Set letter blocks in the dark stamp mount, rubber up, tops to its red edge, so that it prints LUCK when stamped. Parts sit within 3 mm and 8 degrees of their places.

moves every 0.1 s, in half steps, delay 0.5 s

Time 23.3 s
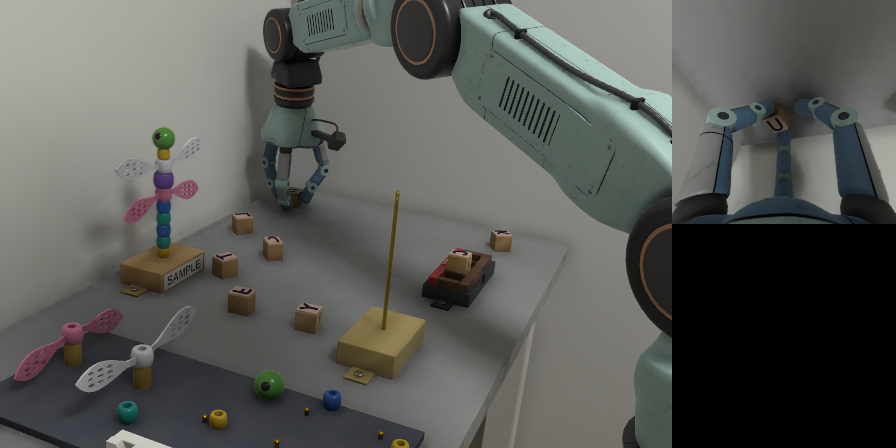C519 R490596550503599510405506470029t500478647i519511647m480512647e532519469

R503478498500504500500
R510460489499518503500t500504498i501500500m503493497
R520450479498532504500t500503499i502501501m502494498
R533460469497552507500t500502499i503502501m501495498
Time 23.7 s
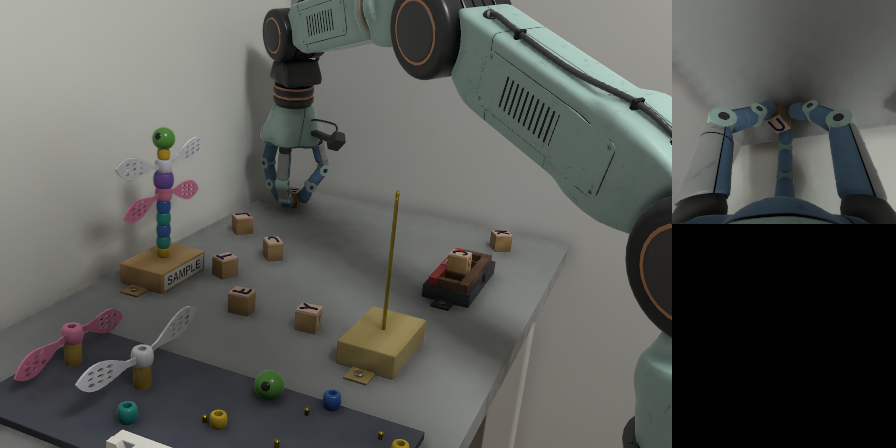C519 R490596550503599510405506470021t500480646i512507644m483513646e532519469

R543480458497570507500t500503499i502501501m503495498
R552494450495580508500t500504499i500500499m504494498
R552500450495584508500t500506498i498499499m505494497
R551500449494586506500m506494497
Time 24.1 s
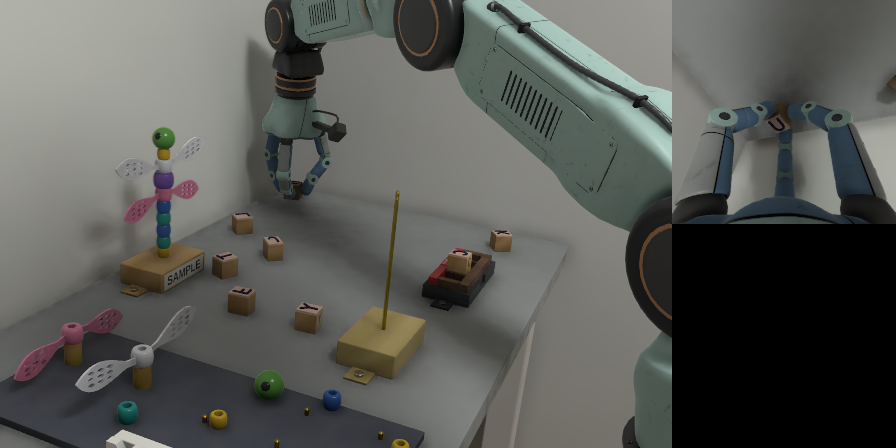C519 R492590548502600509402504479021t500480646i512507644m482512646e533512467

R552500448494586506500i498499500m506493497
R552500448493586504500
R554500449493586504500m505493498
R552500448494586501500t500504498i501501500m504494498
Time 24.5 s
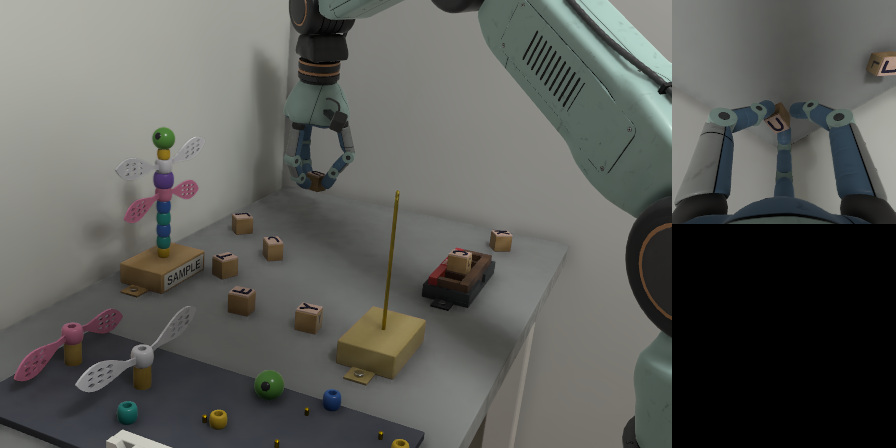C519 R501586538501600506405499532023t500479647i514508644m481511646e539496459

R554500449494584501500i502501501m503495499
R552500450492584502500t500503499i503502501m502496498
R552500448491586501500
R552500448492588498500m503495498
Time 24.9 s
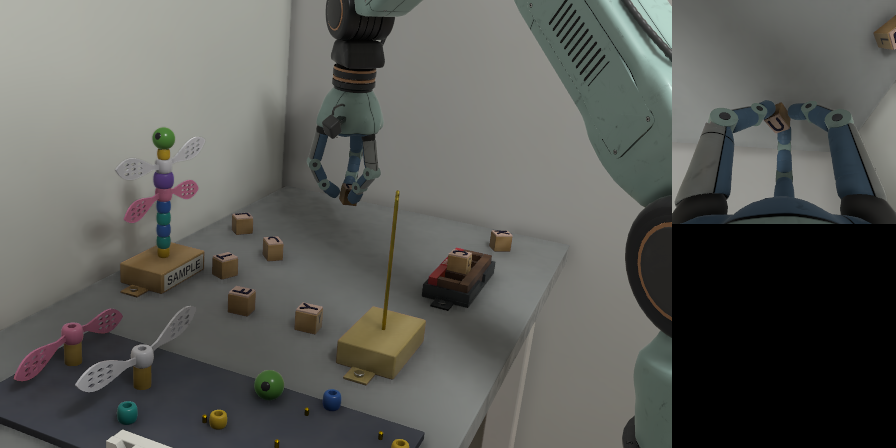C519 R513586526500600502446498584021t500480647i512507644m482511646e545485451

R551500449492586498500t500504499i499499500m504494498
R554500449492586498500t500506498i497498499m506494497
R554500449492586495500m506494497
R552500450492584495500t500505498i499500500m505494498
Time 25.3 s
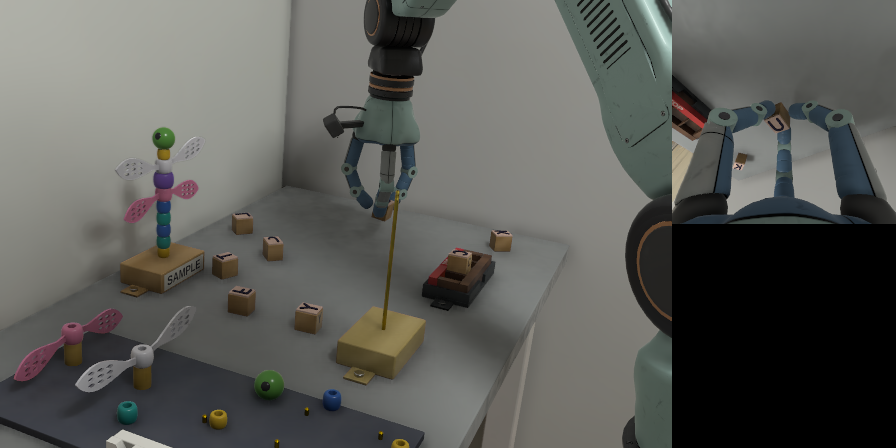C519 R525586515498600499508502600023t500480646i514508645m481511646e550477444

R550500451492582495500t500503499i502501501m503495499
R544502457492570495500t500502499i503502501m502496499
R535502465492558495500i503502501m502497499
R522504478495538496500t500502499i503501501
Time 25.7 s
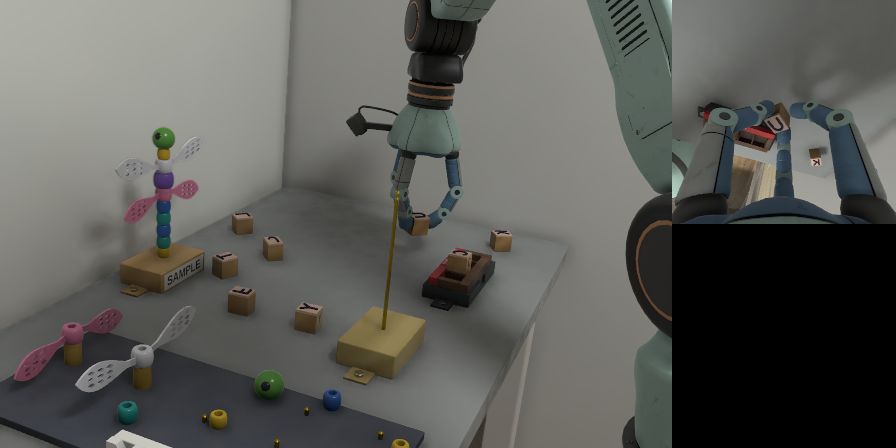C519 R536586503497600495568506573022t500480647i513507644m481511646e555471437

R510506489498518497500t500502499i502501501m501498499
Rm502497499
R500500500t500503499i499500500m503496498
Rt500504499i498499499m505496498
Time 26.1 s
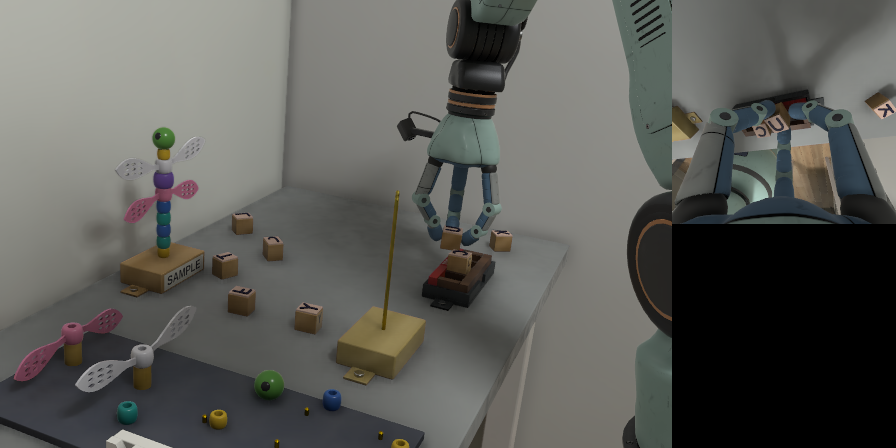C519 R546586492497600491597505524024t500479647i514508645m481511647e558467431

hold
hold
R503502501t500503499m503496499
R505504501497500499500t500502499i501500500m502496499
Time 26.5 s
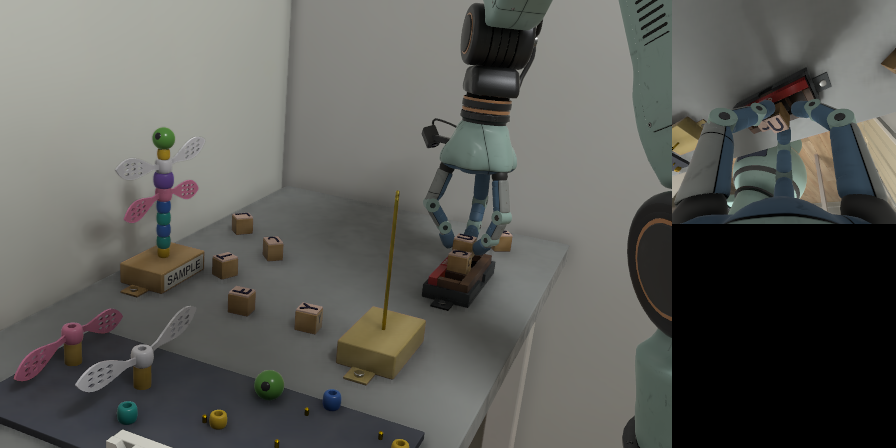C519 R548587490497599490599504511025t500479647i516509646m480511647e559467431

R504508500i502501501m501497499
R503510501t500501499
R500510500500498500500i502501501
R500508500t500502499i500500499m503497499
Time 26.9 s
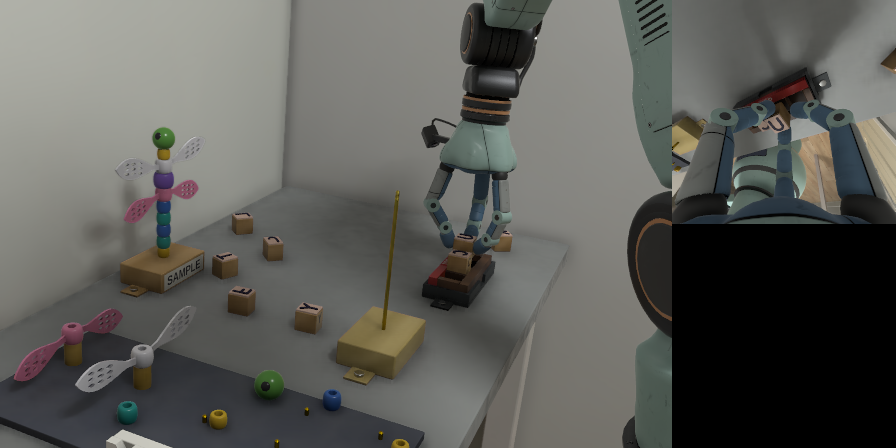C519 R549587490497599490599504511023t500480647i514509645m481512647e559467431

R500508500t500505498i497498498m505495497
R500508500t500507498i495497498m507494497
R500506500
R500506500
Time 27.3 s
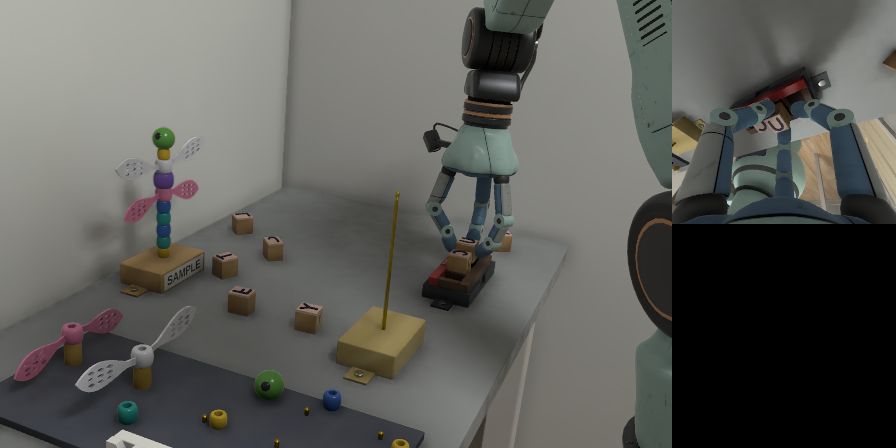C519 R549589490498599489599504511025t500479647i516509646m480511647e558468433

Rt500505498
Rt500504499i501501501m504494498
Rt500503499i503502501m503495499
Rt500502499i504502501m502496499
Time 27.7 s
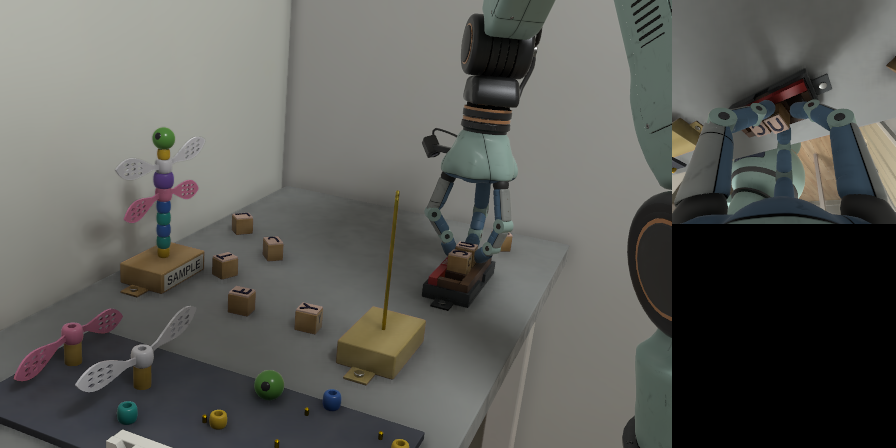C519 R549590490498599489599504512022t500480646i513507644m481511646e558468433

Rt500501500i502501501m501497500
R501502502t500501500i499500500m501499500
Rt500499500m499501500
Rt500497500i501500500m498502500
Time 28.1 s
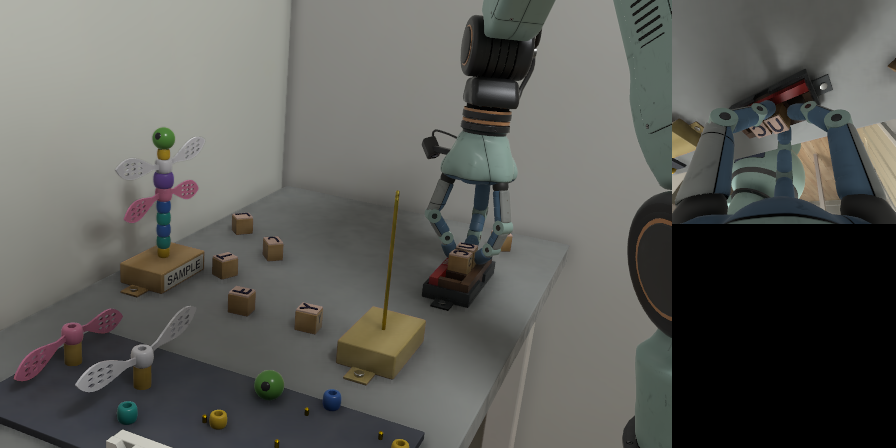C519 R549590490498599489599504512021t500480647i512507644m481511646e558469434

R500500500t500495500i504502500m496502500
R500498500t500484500i516509501m486508500
R500494500i517510502m488506500
R500490500i514508501
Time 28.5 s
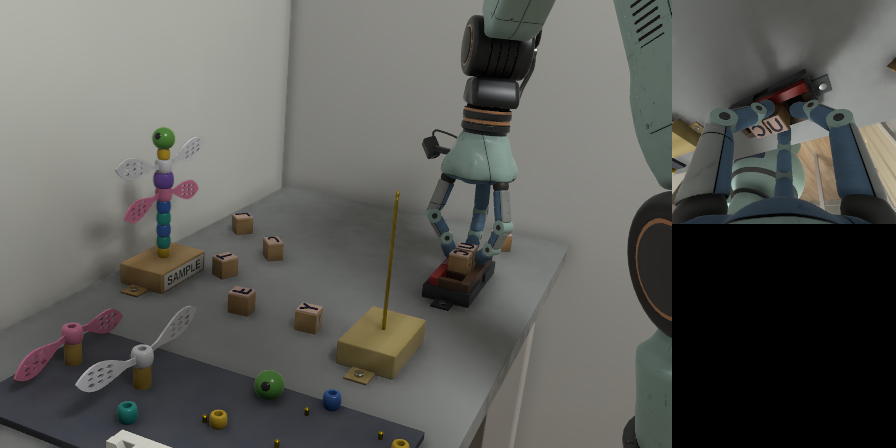C519 R549590490498599489599504512024t500479647i514508645m480512647e558469434

R497484499
R494466501502498499500
R484448505504496502500
R461456512509488504500
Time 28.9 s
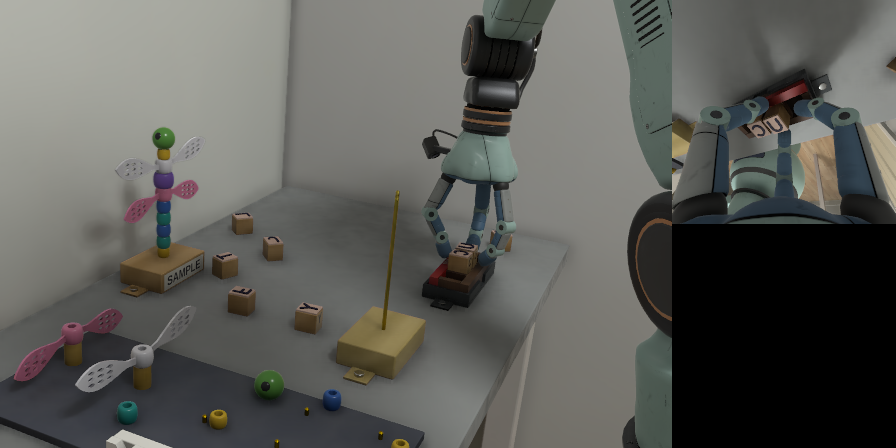C519 R549590490498599489599504512050t500465647i526515646m470518647e558468433

R437472524515480505500
R416488532519474508500
R403496537524470509500
R397500538526470508500
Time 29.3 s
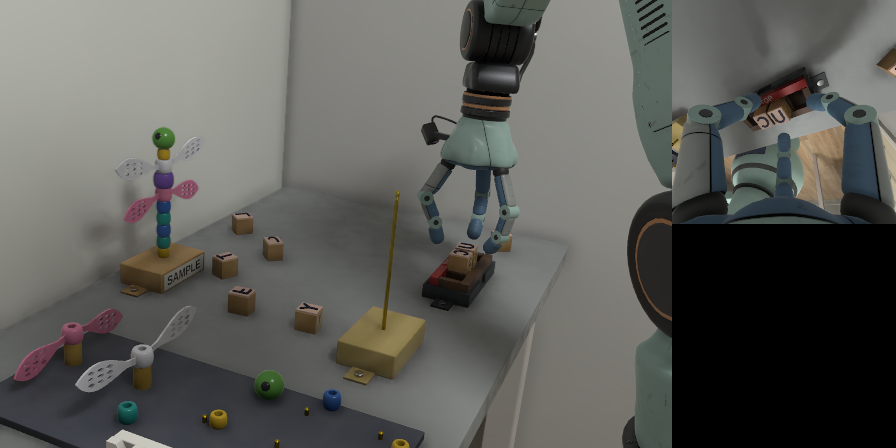C519 R548583491497599490599504513060t500462647i533519646m467519647e559466429

R393500539527468507500
R393500539529468506500
R394500540528468504500
R394502540530468503500
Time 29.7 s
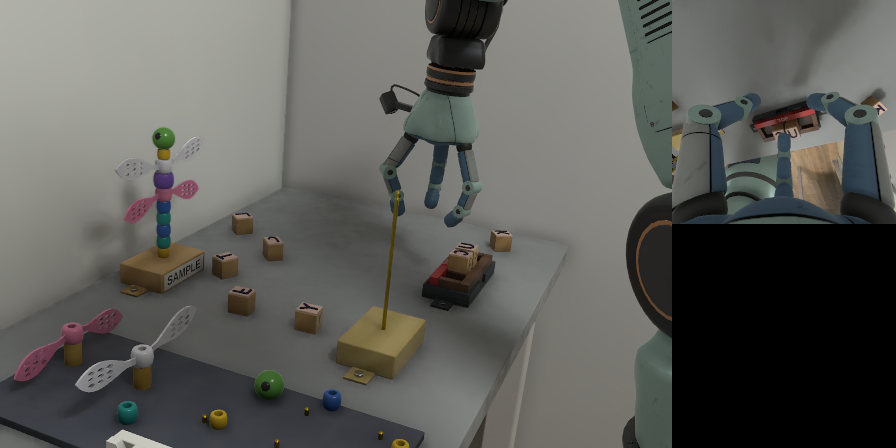C519 R530579498493600504594505533060t500462647i533519646m467519647e556467427

R395502539531470500500
R397504538529470499500
R399510537529472499500
R413526534527476498500
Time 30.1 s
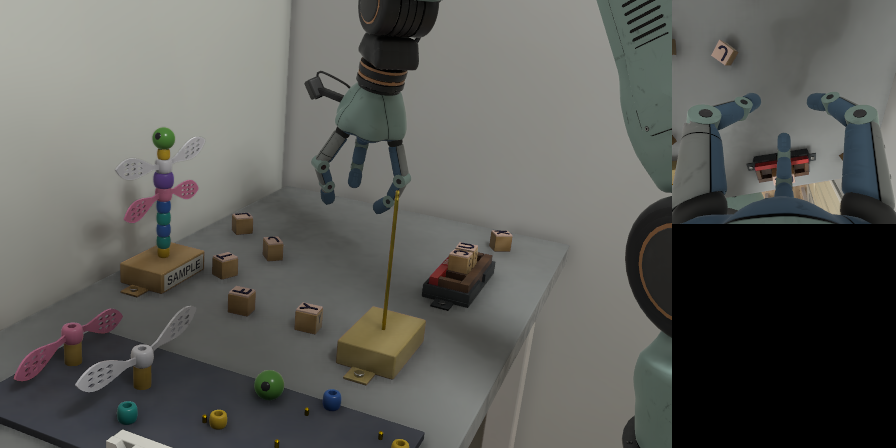C519 R507579507487597522583499555060t500462647i533519646m467519647e549470430

R434538526521480499500
R458536516513488499500
R479528508507494500500
R493514504
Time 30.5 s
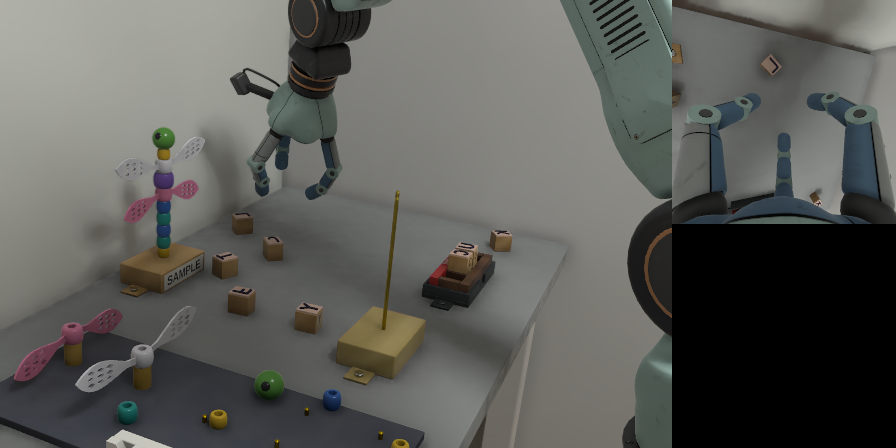C519 R484580517482590539569483571060t500462647i533519646m467519647e540476434

R501504502
hold
hold
hold
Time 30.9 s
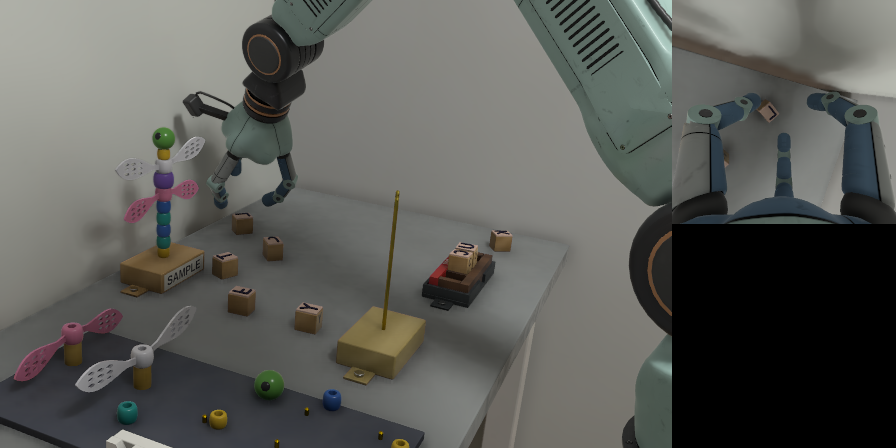C519 R473587521479586546561475575060t500462647i533519646m467519647e534482438

hold
hold
R501500502
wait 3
R503518501502498499500t500513500i490494501m510494500
R504534500
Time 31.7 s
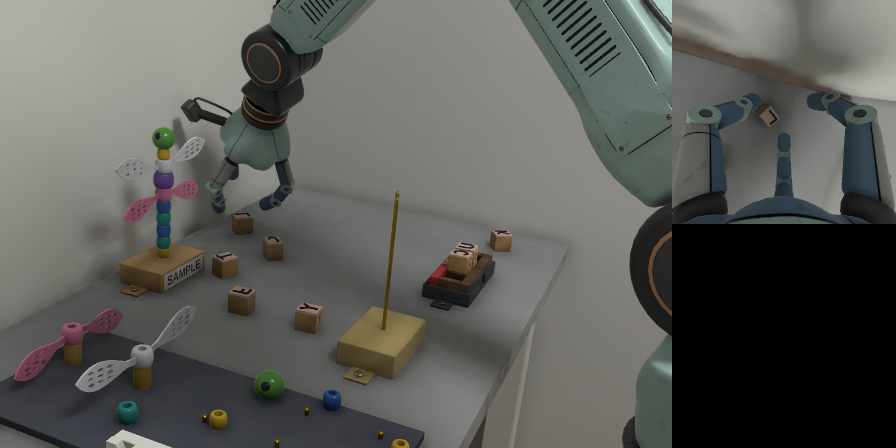C519 R473587521478586546561475575060t500462647i533519646m467519647e534482439

R504534500t500513500i490494500m511494500
R503524501500498500500m505497500
R503514501t500505500i494497500m505497500
R500508500t500503499i497499499m502499499
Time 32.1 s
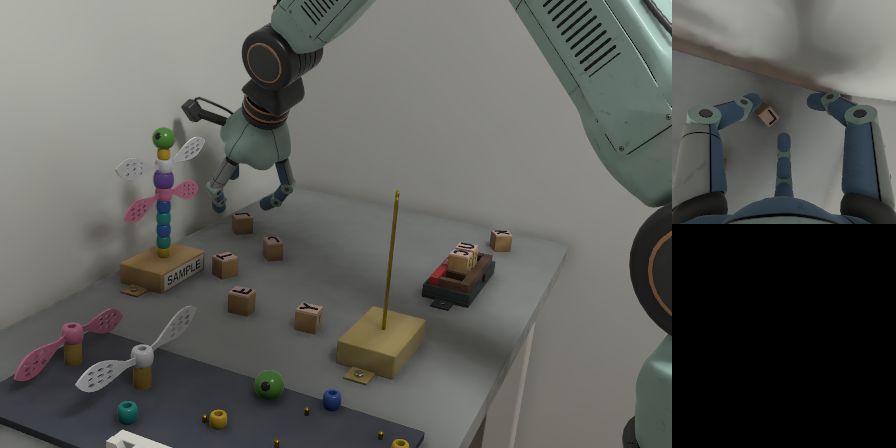C519 R474589521478586546560474576055t500465647i531518647m469518647e533483439

Rt500506497i493496497m507496497
Rt500507497i493496496m508495496
hold
Ri497498499m506494497
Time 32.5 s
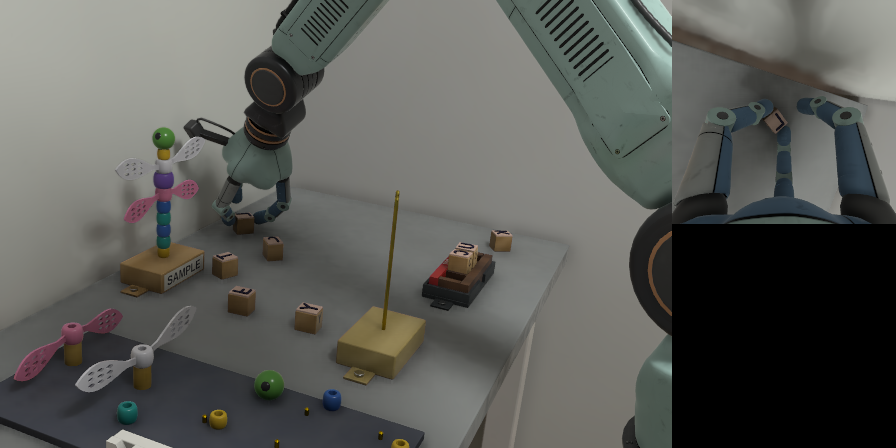C519 R474594521478586546559474576031t500478647i521512647m479512647e532485441

R500498500m505493498
R502488499501500502500
R503476498502500503500
R510452497502502508500
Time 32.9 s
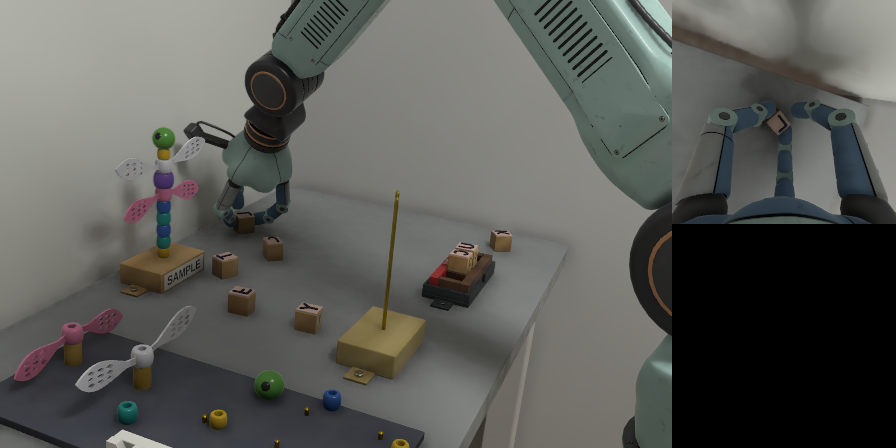C519 R474595521478586546559474576022t500481646i514508643m482513646e532485441

R517434494501502513500
R532436490499504517500
R541450487496506516500m505492497
R546474487497508514500
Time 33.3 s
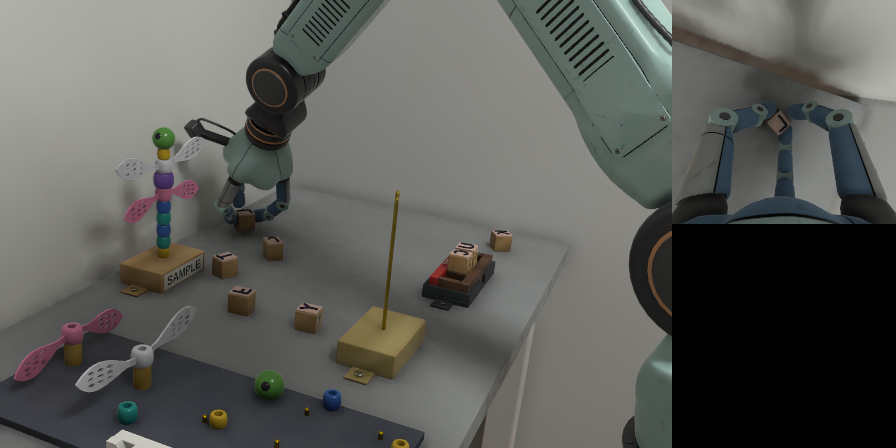C519 R475592521477585547560474576021t500481646i512507643m482513646e533484440

R547492486497512511500
R549500485498514508500
R551500484500514507500
R551502484501514506500
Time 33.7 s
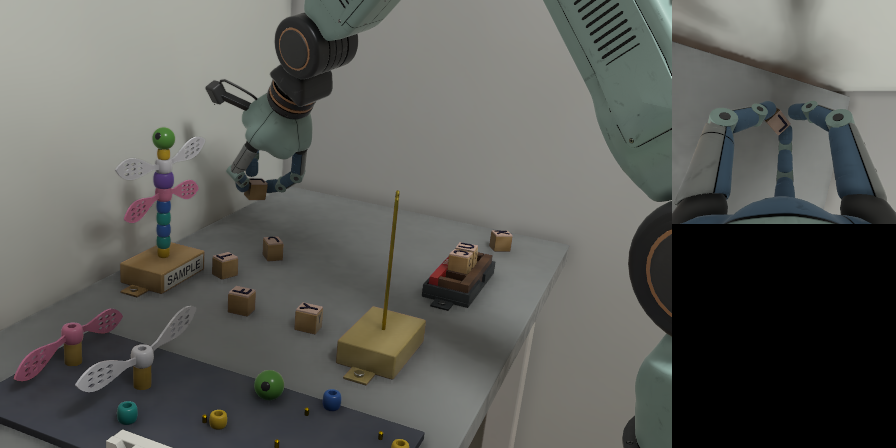C519 R481579519469582548565482574021t500481646i512507643m482513646e542475433

R551502484500514504500
R551500484500516504500
R551502484500516504500
R552502485502514503500
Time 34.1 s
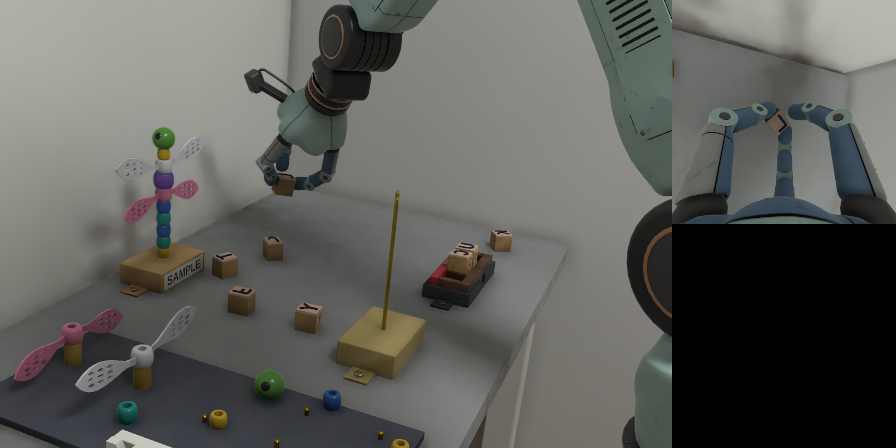C519 R491578515467580550573488567021t500481646i512507643m482512646e547470429

R552502485502516503500
R552502485500516504500
R552502485502516503500
R552502485502516503500
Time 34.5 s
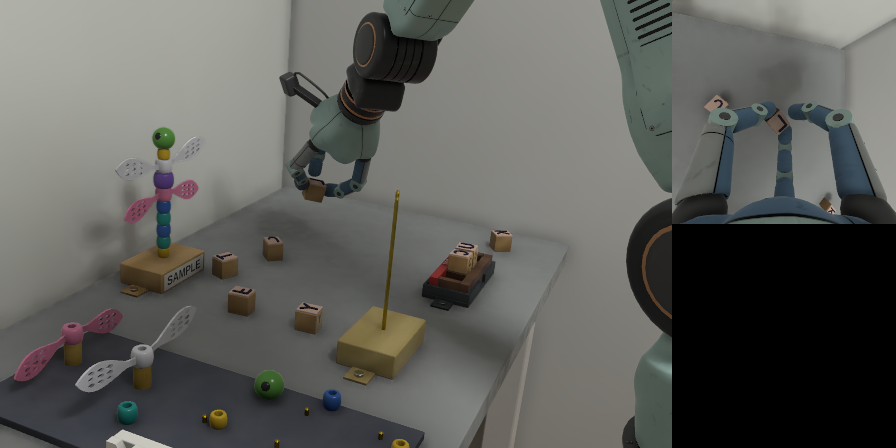C519 R502578512470578554580490559021t500481646i512507643m482512646e552467424

R552502485502516503500m504492497
R552502485502516503500
R549500485504516502500
R549502485504516500500
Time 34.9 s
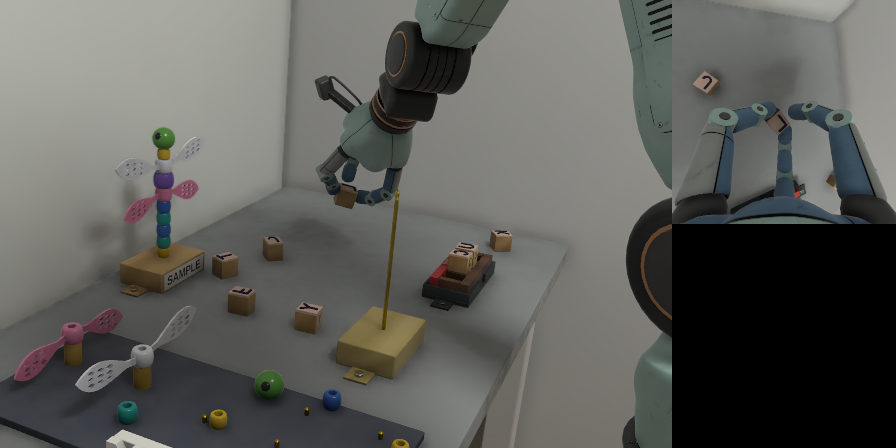C519 R513578508474577559587492549021t500481646i512507643m482512646e555464419

R549502485504518495500
R549502485502518492500
R546500484501518490500
R547500486498520485500
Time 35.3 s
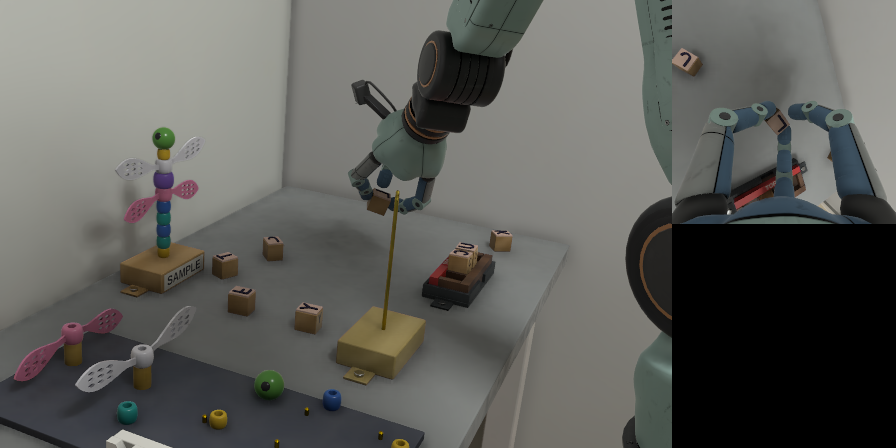C519 R524578504479575563593494537021t500481646i512507643m481511646e559462415

R547502486494522483500
R548502487488524484500
R546504487483524487500
R539520488478522490500
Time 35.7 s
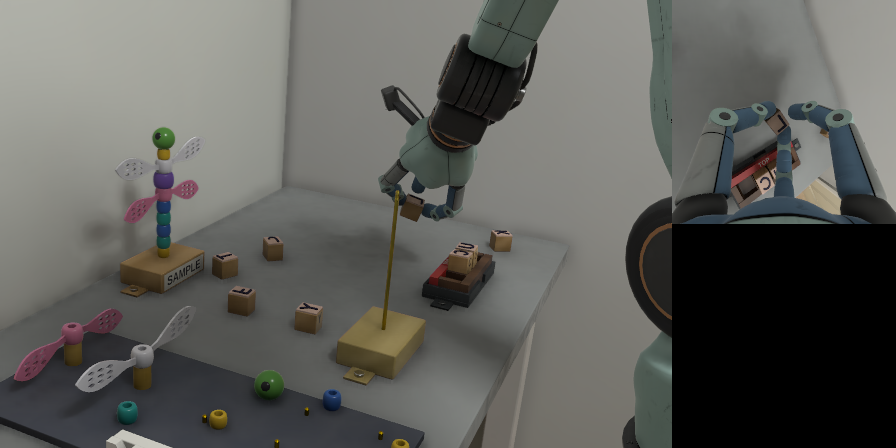C519 R535577501492574567596488525021t500481646i512507643m481511646e561461411

R533534492474520492500
R519534496480514493500
R510526497486508497500
R503512498
